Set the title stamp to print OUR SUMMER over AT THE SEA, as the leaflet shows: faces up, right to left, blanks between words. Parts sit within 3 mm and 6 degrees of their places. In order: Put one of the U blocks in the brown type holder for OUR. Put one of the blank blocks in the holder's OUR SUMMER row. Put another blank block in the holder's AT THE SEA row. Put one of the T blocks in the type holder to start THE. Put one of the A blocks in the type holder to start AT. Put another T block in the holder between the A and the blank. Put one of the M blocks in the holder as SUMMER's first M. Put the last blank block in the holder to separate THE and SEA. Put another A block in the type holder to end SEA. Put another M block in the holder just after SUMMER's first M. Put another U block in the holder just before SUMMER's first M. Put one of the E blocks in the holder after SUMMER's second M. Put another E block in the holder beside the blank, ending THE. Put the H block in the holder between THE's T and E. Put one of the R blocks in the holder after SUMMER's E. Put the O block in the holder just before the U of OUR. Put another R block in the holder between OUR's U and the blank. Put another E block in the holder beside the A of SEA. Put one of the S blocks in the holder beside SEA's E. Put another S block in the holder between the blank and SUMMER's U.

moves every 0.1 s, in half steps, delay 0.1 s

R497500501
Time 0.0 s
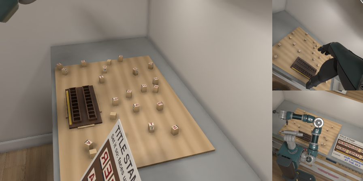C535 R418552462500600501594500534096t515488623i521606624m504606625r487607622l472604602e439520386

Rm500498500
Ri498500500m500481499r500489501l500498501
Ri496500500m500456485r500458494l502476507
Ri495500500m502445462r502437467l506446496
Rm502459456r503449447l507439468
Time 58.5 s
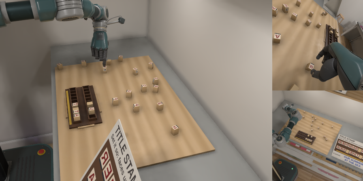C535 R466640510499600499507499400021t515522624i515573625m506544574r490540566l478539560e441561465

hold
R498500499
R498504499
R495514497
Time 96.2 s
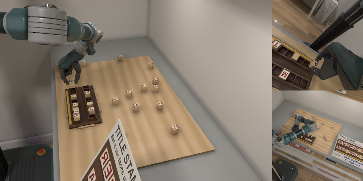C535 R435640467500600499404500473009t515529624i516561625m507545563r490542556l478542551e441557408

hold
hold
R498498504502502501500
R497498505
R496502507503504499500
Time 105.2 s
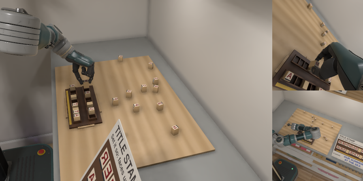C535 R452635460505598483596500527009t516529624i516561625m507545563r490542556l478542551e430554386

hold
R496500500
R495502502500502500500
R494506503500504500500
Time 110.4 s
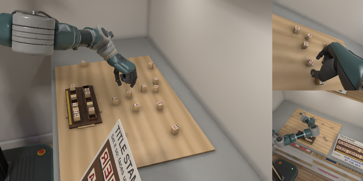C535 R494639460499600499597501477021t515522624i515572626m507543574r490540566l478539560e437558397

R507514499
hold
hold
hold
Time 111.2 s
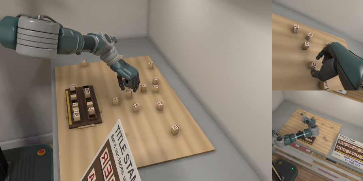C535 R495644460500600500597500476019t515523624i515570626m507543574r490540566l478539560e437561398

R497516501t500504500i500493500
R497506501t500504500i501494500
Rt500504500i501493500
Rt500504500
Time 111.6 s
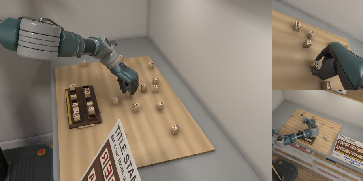C535 R495647460500600500597500476010t515528625i515563626m507543574r490540566l478539560e438562398

R499496502t500504499i500494498l501500499
R499492502t501510497i502489496m500500497r500500497l501501498
R497480501t501515495i502485494l501501497
R496466500m500500497r500500497
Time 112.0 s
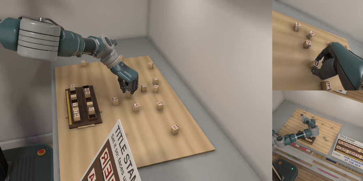C535 R495646460500600500597500476009t515528624i516561625m507543572r490540565l479539558e438562398

R491454500500498500500t501515496m500500497r500500497l501500498
R483450498500496500500m500500497r500500497l501500498
R464452492500488500500m500500497l500500498
R441460487499480502500m500500497r500500497l500500498
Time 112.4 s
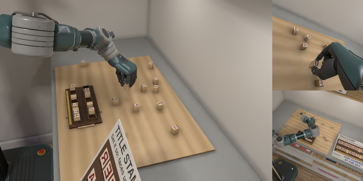C535 R493636459500600500598500479008t515529624i515561625m507544569r490540561l479540555e436558395

R420470480499472502500
R403480477500466500500m500500497r500501497l500501498
R397490476500464500500e438500426
R399498477501464503500i502486496m500500497l500501498e436504434
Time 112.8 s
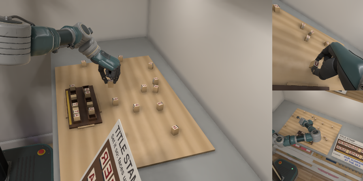C535 R474630454501600500600499501008t515529624i515561625m507544566r490540558l478540553e426556381

R410510481501468503500e440512443
R427520484500474500500t502515496m500501498r500501499l500501499
R448524490500482500500
R467524494499490502500
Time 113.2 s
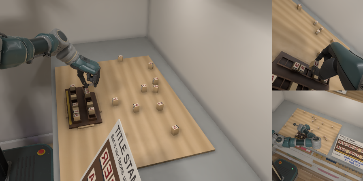C535 R456634450500600500597500524009t515529624i515561626m507545563r490541557l478542551e413559368

R483516498r500501499
R493506501500498500500
hold
R497498501
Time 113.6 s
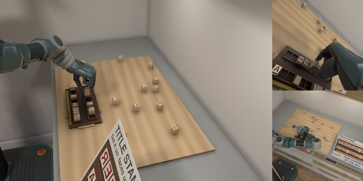C535 R454636450500600500596500526009t515529624i515561626m507545563r490542556l478542551e412560367

hold
R499502502501500498500
R502504501502498496500
R500508500
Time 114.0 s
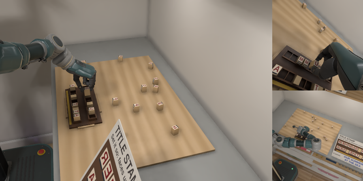C535 R454636450501600500596499527009t515529624i515561626m507545563r490542556l478542551e411560367

R497510501
R497510501
R499510502
R497512501
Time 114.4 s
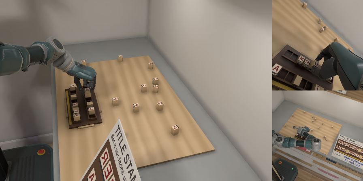C535 R454639449501600501596499527009t515529624i515561626m507545563r490542556l478542551e411561367

R497512501
R497510501
R498510504e501512498
R498510504
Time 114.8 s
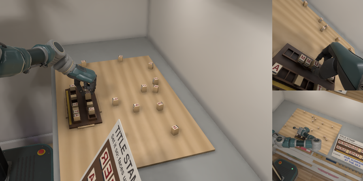C535 R454641449501600501596499527009t515529624i515561626m507545563r490542556l478542551e412562367

R497510501
R497510501
R497510501
R497510501
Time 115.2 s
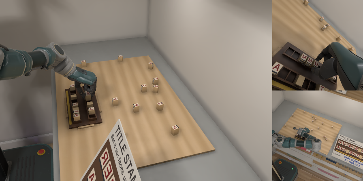C535 R454644449501600501596498527009t515529624i515561626m507545563r490542556l478542551e413564368

R497510501
Re495510497
R497498501e498500499
hold
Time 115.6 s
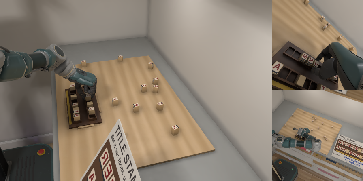C535 R454645449501600501596498527008t515530624i515561626m507545563r490542556l478542551e413565368

R499500502
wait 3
Rt501512497i502487496r499501500
Rt500505499i501495499r500501500
Rt500499500i500501500r500499500
Rt500499500r500499500
Rt500499500i499502500
Rt500498500i499502500
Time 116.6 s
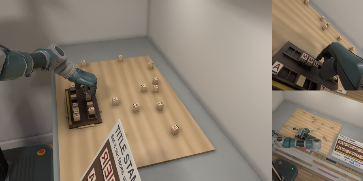C535 R455645449501600501596499527012t515527624i515563626m507545563r490542556l478542551e413564368

Rt500496500i499505500m500500501
Rt500496500i500505499m500500502r500498503l500500503
Rt500498500m499499507r500499506l501498505
Rt500501500m499499505r500499505l500499503
Rt499500500i500502500m499500505r500500503l501498505
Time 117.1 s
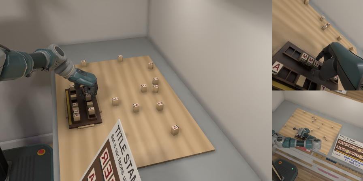C535 R455645449501600501596499527017t515524624i515568625m507544567r490540560l478540555e413564368

R497486501t500498500i500503500m500501504r500500502
R499470502r500500502
R503462504498502499500m500500502r500500502l500500502
R511464506498504499500m500500502r500500502
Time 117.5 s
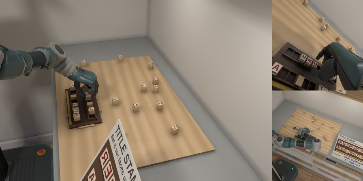C535 R455641449502600500596498527021t515523624i515572625m506544571r490540563l479539559e412563367

R532466513500510500500r500500502
R558468520500516500500m500500502
R582476526500522500500r500500501
R599482531500528500500e563482564
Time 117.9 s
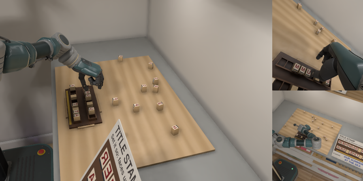C535 R462635451502600500598498520021t515522624i515572625m506544573r490540565l478539560e416560370

R607490533498530499500e566484572
R609494534498530499500e564492580
R609498534500530500500e556498578
R609498534500530500500e551502582
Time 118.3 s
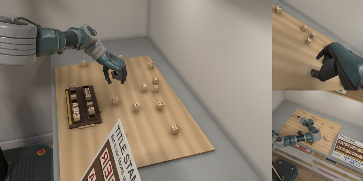C535 R485632458501600499600499498021t515522624i515572625m506544574r490540566l478539560e430557386

R609500534498532499500e547508589
R609500534499532497500e544516596
R598512530499528497500e536524594
R581526523501522498500
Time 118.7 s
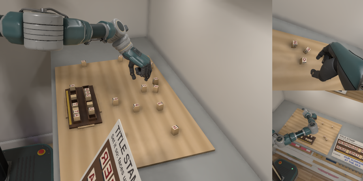C535 R510632465500600499597500475021t515522624i515572625m506544574r490540566l478539560e441559406

R557536517501516498500
R535540510499510497500
R516528504499506497500
hold
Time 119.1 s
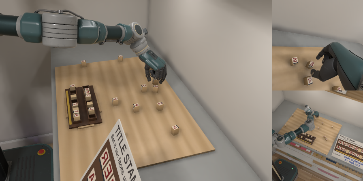C535 R524639469500600500593500463021t515522624i515572625m506544574r490540566l478539560e445565421

R498500499
hold
hold
R497508501
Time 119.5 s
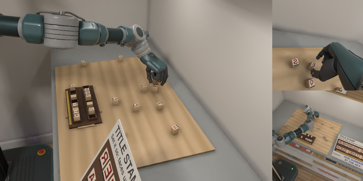C535 R525641469500600500592500462021t515522624i515572625m506544574r490540566l478539560e445566422

R496516498500498500500t500502500i500499500
R496522498t500505500i500495500
R496524500500498500500
R495518502t500505500i500495500
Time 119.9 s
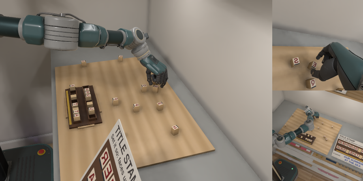C535 R525644469500600500593500462019t515524624i515571625m506544574r490540566l478539560e445568422

R497508501t500504500i500495500
Rt500504500i500495500
Rt500504500i500495500
R497496501t500502500i500499500
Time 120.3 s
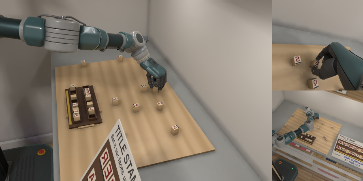C535 R524647469500600500593500463010t515530625i515565626m506544574r490540566l478539560e445569422

R497492501t500504499i500495499l500500499
R497480501t501509497i502490497m500500497r500500497l501500497
R496468503t501514495i502485495
R490456501498498499500t501513496m500500497r500500497
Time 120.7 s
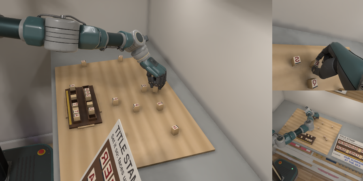C535 R524645469500600500593500463008t515531624i515564626m506544573r490540565l479539559e445568422

R482450499498496499500t501514496i502486496m500500497r500500497l501500498
R462448498500492500500m500500497l501500498
R437450498499486502500m500500497r500500497l500500498
R412458496499478502500m500500497r500500497l500500498
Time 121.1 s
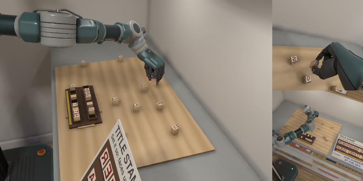C535 R520635469501600499594499466008t515531624i515563625m506544569r490540561l479539556e444562416

R389470495502472501500
R378484494502470501500m500500497r500501497l500501498
R376496495499470502500e465486429
R377502497499470502500m500500497l500501498e467490439
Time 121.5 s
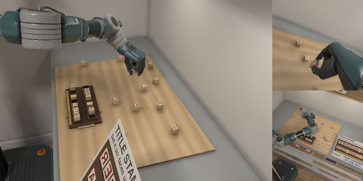C535 R499628467501600500599499485008t515531624i516563625m507544566r490540559l479540553e438557399

R377500497499468502500
R376500495499468502500m500501498r499501499l500501499
R378502496501470503500
R391512496501474503500
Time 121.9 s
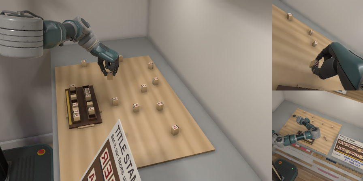C535 R472628466501600499600499508008t515531624i516563625m507545563r490541557l478541552e431556387

R406524497499478502500r500502499
R432532500499482502500
R457534500499488502500e493516492
R476526498e497508496
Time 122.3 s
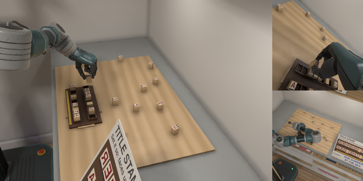C535 R453633465501600500597499525008t515531624i516563625m507545562r490543556l478541551e426559380

Re497504496
R496500503
hold
hold
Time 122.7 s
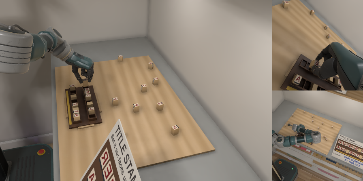C535 R450636465500600499596500527008t515531624i516563625m507545562r490543556l478541551e426561380

R497502501502500496500
R496504503503500495500
R496508503
R496510503501500498500
